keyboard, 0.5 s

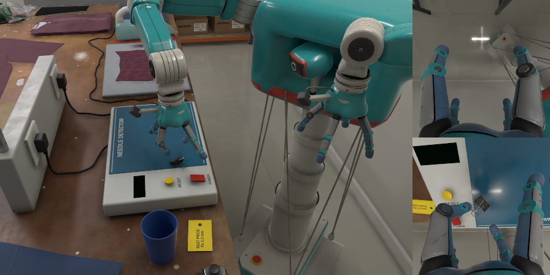R -66 563 699, 5 100 -3, 63 -1 77, 48, tips 0 -31 123, 90 0 114, 0 31 123, -90 0 114. L 275 453 589, 0 100 0, -81 0 59, 126, tips 0 73 123, 73 0 123, 0 -73 123, -73 0 123. Camera 672, 1 61 79, 100 -2 0

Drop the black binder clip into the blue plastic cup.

R> d2 f36 q2
